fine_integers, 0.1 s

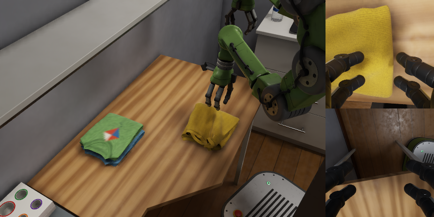R 530 -223 181, 0 0 -100, -99 -16 0, 69, tips 18 -43 146, 18 42 147, -18 42 147, -18 -43 147. L 340 129 71, -4 17 -98, 19 -97 -18, 41, tips 19 28 147, 18 -28 147, -18 -28 147, -18 28 147. Base. Camera -162 801 802, 57 -46 -68, -65 -75 -4
52976,-22292,18119,-23888,20350,8,6912,1828,-4268,14630,1842,4244,14656,-1842,4243,14675,-1842,-4259,14680,33971,12879,7079,-29503,-2883,380,4071,1870,2828,14667,1842,-2843,14679,-1842,-2841,14699,-1842,2836,14679,0,0,0

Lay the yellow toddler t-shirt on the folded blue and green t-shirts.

52971,-22291,18120,-23865,20380,10,6945,1829,-4292,14631,1842,4279,14657,-1842,4277,14676,-1842,-4293,14682,33622,12433,6443,-29032,-3616,436,4074,1870,2854,14665,1842,-2861,14677,-1842,-2860,14697,-1842,2856,14677,-1,-1,-3
